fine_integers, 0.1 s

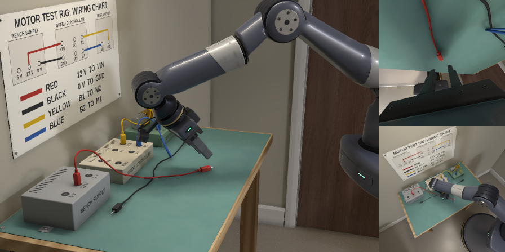R 557 7 58, -59 -21 -78, 34 -94 0, 31. Base. Camera 730 1176 524, -11 -94 -32, -99 12 -1
55690,722,5762,28185,4888,-10014,3071,0,0,0

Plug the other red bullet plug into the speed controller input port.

55487,539,4688,28057,5029,-10225,3071,0,11,-1
